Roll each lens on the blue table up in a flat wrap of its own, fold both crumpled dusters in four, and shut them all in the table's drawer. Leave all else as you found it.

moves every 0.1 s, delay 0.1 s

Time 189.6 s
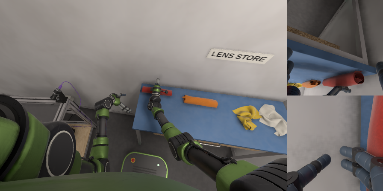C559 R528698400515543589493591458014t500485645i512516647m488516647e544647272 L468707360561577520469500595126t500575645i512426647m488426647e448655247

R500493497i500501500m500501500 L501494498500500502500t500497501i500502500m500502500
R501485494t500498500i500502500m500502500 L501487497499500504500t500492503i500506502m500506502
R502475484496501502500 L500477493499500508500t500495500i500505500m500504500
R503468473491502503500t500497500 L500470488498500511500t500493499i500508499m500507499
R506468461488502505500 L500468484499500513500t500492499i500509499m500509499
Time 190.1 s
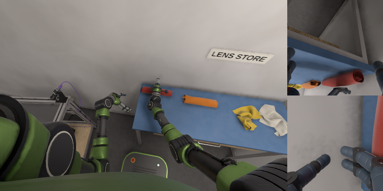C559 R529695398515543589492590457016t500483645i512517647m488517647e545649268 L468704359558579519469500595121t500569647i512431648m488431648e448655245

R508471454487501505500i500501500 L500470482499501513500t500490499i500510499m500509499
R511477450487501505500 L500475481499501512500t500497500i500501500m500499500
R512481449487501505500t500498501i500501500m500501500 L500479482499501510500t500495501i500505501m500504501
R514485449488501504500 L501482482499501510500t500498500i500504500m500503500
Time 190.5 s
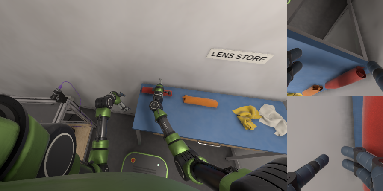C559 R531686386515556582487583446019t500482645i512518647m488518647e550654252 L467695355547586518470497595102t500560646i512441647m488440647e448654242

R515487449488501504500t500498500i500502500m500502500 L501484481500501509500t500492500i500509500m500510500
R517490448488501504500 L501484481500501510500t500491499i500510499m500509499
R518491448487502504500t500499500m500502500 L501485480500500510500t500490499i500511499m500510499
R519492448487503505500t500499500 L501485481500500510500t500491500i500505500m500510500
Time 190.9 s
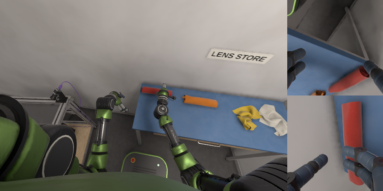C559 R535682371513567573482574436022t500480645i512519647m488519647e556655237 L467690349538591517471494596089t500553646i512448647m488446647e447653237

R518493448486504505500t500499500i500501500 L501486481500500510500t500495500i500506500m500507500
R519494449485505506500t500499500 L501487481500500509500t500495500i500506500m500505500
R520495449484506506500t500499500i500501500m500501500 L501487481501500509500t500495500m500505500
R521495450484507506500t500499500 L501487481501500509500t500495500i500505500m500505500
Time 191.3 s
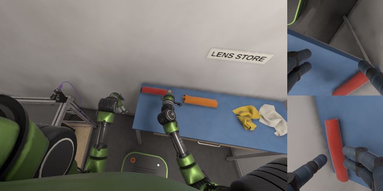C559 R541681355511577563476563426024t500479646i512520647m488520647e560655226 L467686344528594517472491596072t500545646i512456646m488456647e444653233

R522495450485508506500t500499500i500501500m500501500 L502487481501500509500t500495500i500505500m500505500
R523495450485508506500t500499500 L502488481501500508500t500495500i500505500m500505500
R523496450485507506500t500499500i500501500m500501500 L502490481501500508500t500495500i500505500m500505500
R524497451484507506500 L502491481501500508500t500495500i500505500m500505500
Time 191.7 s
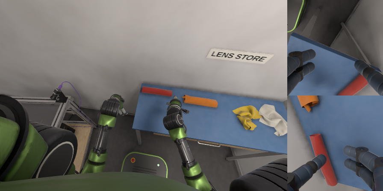C559 R548679339510587549466549420026t500478646i512521647m488521647e563653217 L467682338519596518473487595060t500539646i512462646m488461647e441651230

R525497452484507506500t500499500i500501500m500501500 L502491482501500509500t500495500i500505500m500508500
R526497452485507506500 L503492482501500509500t500495500i500505500m500505500
R526498454485507506500 L502493483501500508500t500495500i500505500m500505500
R522499461488506505500 L502495486501500507500t500495500i500505500m500505500
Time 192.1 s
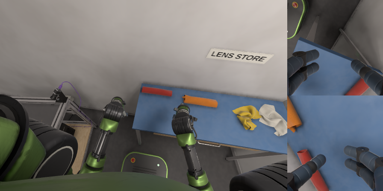C559 R555679324507594533457533416028t500477646i512522647m488522647e562651209 L468680333510598520474483595048t500533646i512468646m488468647e436650227

R517499471490505504500 L501497489500500505500t500495500i500504500m500505500
R510499482 L501498493t500497499i500502500m500502499
L501499497500500502500t500491498i500506499m500506499
Lt500497500i500501500m500502500
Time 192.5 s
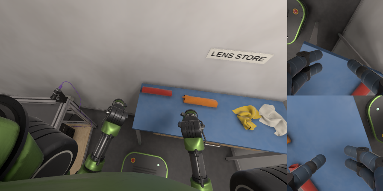C559 R561678313503598522451521415029t500476646i512522647m488522647e560649203 L468678329504598520475481595038t500528645i512472646m488473647e433649226

Lt500494498i500505499m500505499
Lt500504501i500499501m500499501
hold
R500500499
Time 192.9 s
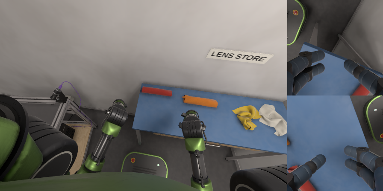C559 R561678312503598521451519415029t500476646i512522647m488522647e560649203 L468678329503598520475481595031t500524645i512475646m488476646e432649226

B500497500
Lm500499500 B500491500
B500484500
B500477500
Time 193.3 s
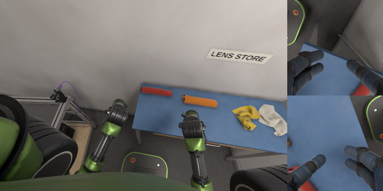C559 R562678312504598521451520415029t500476646i512522647m488522647e561649203 L469679329503598520475481595035t500527645i512474647m488475647e434649226

B499470500
B499464500
B499459500
B500453500
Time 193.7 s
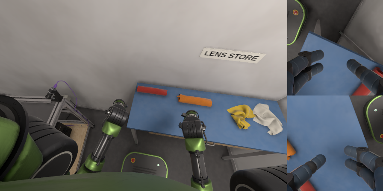C559 R562678312503598521451520415029t500476646i512522647m488522647e560649203 L468678329503598520475481595036t500527645i512474647m488474647e433649226

B500448501
L501499499 B500443501
B499439500
B499434500
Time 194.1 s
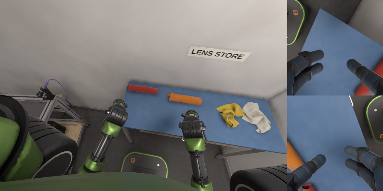C559 R562678312503598521451520415029t500476646i512522647m488522647e564649202 L468678329503598520475481595036t500527645i512474647m488474647e436649226

B499431500
B499429500
B499427500
B499425501
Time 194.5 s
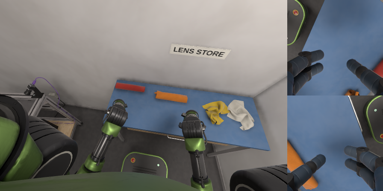C559 R562678312503598521451520415029t500476646i512522647m488522647e560649203 L468678329503598520475481595036t500527645i512474647m488474647e432649226

L500500500 B499425501
B499425500
B499425500
B499425500
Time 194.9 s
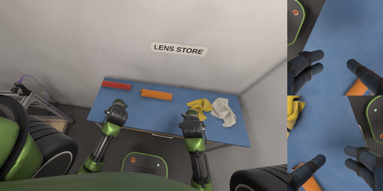C559 R561678312503598521451519415029t500476646i512522647m488522647e559649203 L468678329503598520475481595036t500527645i512474647m488474647e432649226

B499428500
B500430500
B500433501
B499436501
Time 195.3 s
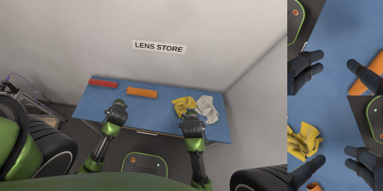C559 R561679312503598521451519415029t500476646i512522647m488522647e559649203 L468678329503598520475481595036t500527645i512474647m488474647e432649227

B499441500
B499445500
B500450500
B499455500
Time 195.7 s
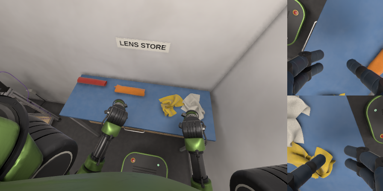C559 R561679312503598521451519415029t500476646i512522647m488522647e559649203 L468678329503598520475481595036t500527645i512474647m488474647e432649227

B500461500
B500467500
B500474500
B499481500
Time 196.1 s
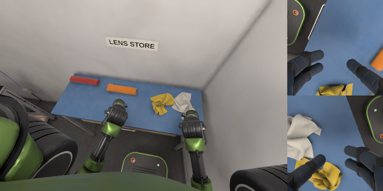C559 R561679312503598521451519415029t500476646i512522647m488522647e559649203 L467678329503598521475481595036t500527645i512474647m488474647e431649227

B499487500
hold
hold
hold
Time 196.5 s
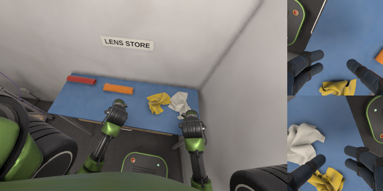C559 R561679312503598521451519415029t500476646i512522647m488522647e559649203 L467678329503598520475481595036t500527645i512474647m488474647e432649227

hold
hold
hold
R499500508500504501500t500498500i500502500m500502500
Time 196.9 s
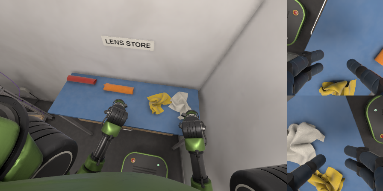C559 R562678312503598521451520415029t500476646i512522647m488522647e560649203 L468678329503598520475481595036t500527645i512474647m488474647e433649226

R497500519500508502500t500497500i500504500m500504500
R493501534500514503500t500496500
R491502545500518503500m500503500
R489504552499522504500t500496500i500504500m500504500
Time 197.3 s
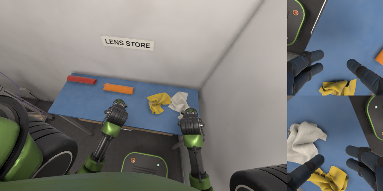C559 R561679317503598520445519419034t500474646i512525647m488525647e559651209 L468678329503598521475481595036t500527645i512474647m488474647e432649227

R488505555499523504500
R488506554499524505500t500495500i500505500m500505500
R488507553500524505500t500497500m500503500
R487508551500524505500t500495500i500505500m500505500
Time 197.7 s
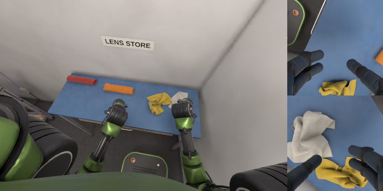C559 R557680333503598519427515434042t500470646i512529647m488529647e557655230 L468678328503598520475481595036t500527645i512474647m488474647e432649226

R487509549500524504500t500497500
R486510548500524504500t500496500i500504500m500504500
R485511547499524504500t500497500m500503500
R483513547499524504500t500497500i500503500m500503500
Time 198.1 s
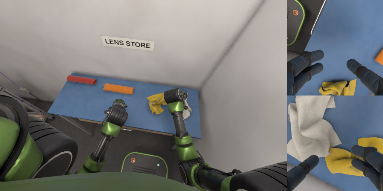C559 R554684349503598517412511455051t500465646i512534647m488534647e553654250 L468678328503598520475481595036t500527645i512474647m488474647e432649226

R482515547498524504500
R481519546498524504500
R481522544497524504500t500498500i500502500m500502500
R482526540497524504500
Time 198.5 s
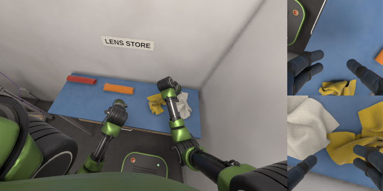C559 R548688363503599515402506479056t500463646i512536647m488536647e549649268 L468678328503598520475481595036t500527645i512474647m488474647e432649226

R485530535498523504500
R490539527498518503500
R495546519499512502500
R498545512
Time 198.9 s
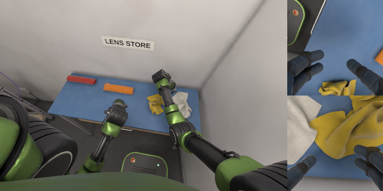C559 R543698375502599511400502503059t500461646i512537647m488537647e544640285 L468678328503598520475481595036t500527645i512474647m488474647e432649226

R500537506500503501500
R500523502
hold
hold
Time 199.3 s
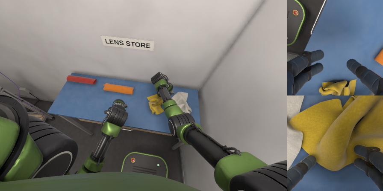C559 R543710378502600510400501509059t500461646i512538647m488538647e543635292 L468678328503598520475481595036t500527645i512474647m488474647e432649225

hold
hold
Rt500504500i500495500m500496500
Rt500505500m500495500
Rt500505500i500495500m500495500
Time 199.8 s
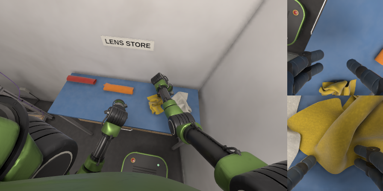C559 R543711378502599510400501509058t500462646i512537647m488537647e543635293 L468678328503598520475481595036t500527645i512474647m488474647e432649226

Rt500505500i500494500m500494500
Rt500505500i500494500m500494500
Rt500505500i500494500m500494500
Rt500505500i500494500m500494500
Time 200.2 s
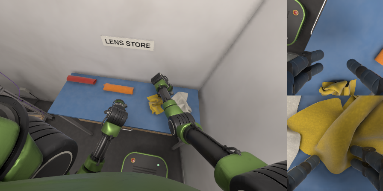C559 R543711378502599510400501509045t500468646i512530647m488530647e543635293 L468678328503598520475481595036t500527645i512474647m488474647e432649226

Rt500506500i500494500m500494500
Rt500506500i500494500m500494500
Rt500506500i500494500m500494500
Rt500506500i500494500m500494500
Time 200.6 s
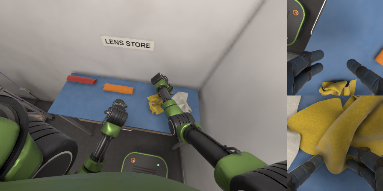C559 R543711378502599510400501509031t500474646i512523647m488524647e543635293 L468678328503598520475481595036t500527645i512474647m488474647e432649226

Rt500506500i500494500m500494500
Rt500506500i500494500m500494500
Rt500506500i500494500m500494500
Rt500506500i500493500m500494500
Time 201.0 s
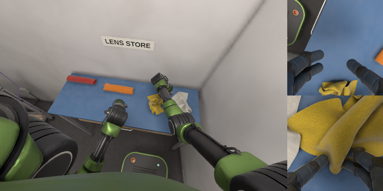C559 R543711378502599510400501509018t500482646i512516647m488517647e543635293 L468678328503598520475481595036t500527645i512474647m488474647e432649226

Rt500506499i500493499m500494499
Rt500506499i500493499m500493499
Rt500505500i500494500m500494500
Rt500504500i500495500m500495500
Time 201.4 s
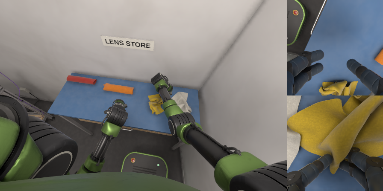C559 R543711378502599510400501509004t500488645i512509647m488510647e543635293 L468678328503598520475481595036t500527645i512474647m488474647e432649226

Rt500505500i500494500m500494500
Rt500505500i500494499m500494499
Rt500506499m500493499
Rt500505498m500495498
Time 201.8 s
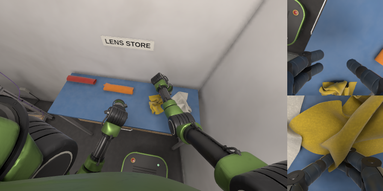C559 R543711378502599510400501509000t500491647i512505648m488506648e543635293 L468678328503598520475481595036t500527645i512474647m488474647e432649226

Rt500510495i500490496m500491496
Rt500514493i500487494m500488494
hold
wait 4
R498490499501499500500 L503498502503498499500
